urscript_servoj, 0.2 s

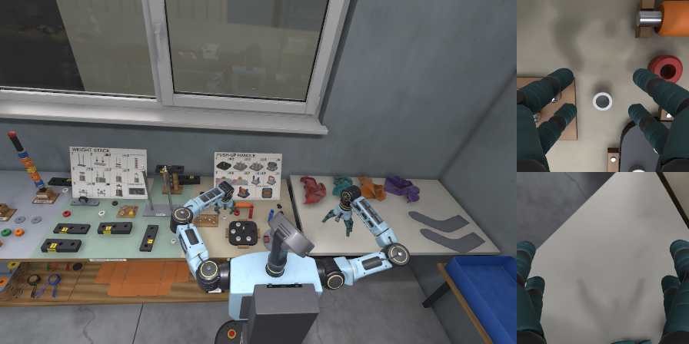R joints -23 99 45 113 -73 106 161, 378 -382 207, -1 0 -100, 65 76 -1, 112, tips 19 -66 131, 19 66 131, -19 66 131, -19 -66 131. L joints 97 35 -102 79 -93 73 -45, 604 185 57, 24 0 -97, 0 -100 0, 50, tips 19 33 131, 19 -33 131, -19 -33 131, -19 33 131. Torso joints 538. Base. Camera -457 186 1236, 76 -12 -64, -7 -99 10
servoj([-0.3973, 1.7275, 0.7789, 1.9718, -1.2816, 1.8580, 2.8038]) # right
rq_move(0) # right
set_thumb([0.019, -0.066, 0.131]) # right
set_index([0.019, 0.066, 0.131]) # right
set_middle([-0.019, 0.066, 0.131]) # right
set_ring([-0.019, -0.066, 0.131]) # right
servoj([1.6864, 0.6122, -1.7880, 1.3819, -1.6230, 1.2673, -0.7780]) # left
rq_move(141) # left
set_thumb([0.019, 0.033, 0.131]) # left
set_index([0.019, -0.033, 0.131]) # left
set_middle([-0.019, -0.033, 0.131]) # left
set_ring([-0.019, 0.033, 0.131]) # left
set_torso([0.538])
set_base([0.000, 0.000, 0.0000])

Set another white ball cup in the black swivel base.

servoj([1.6858, 0.6126, -1.7879, 1.3812, -1.6243, 1.2647, -0.7837]) # left
set_base([0.000, 0.000, -0.0006])
